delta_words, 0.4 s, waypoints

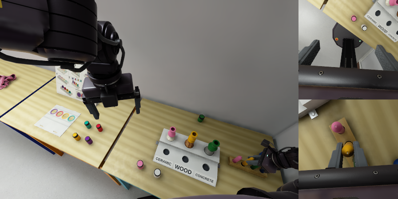R 535 734 217, -25 93 26, 70 -1 71, 19. L -96 315 230, 0 100 0, 99 0 16, 110. Base. Camera 1651, 0 75 66, 100 0 0

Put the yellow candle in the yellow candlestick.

R left 16 up 84 away 11 tipaway 0 close 10 L left 1 near 1 tipaway 0 B500500500
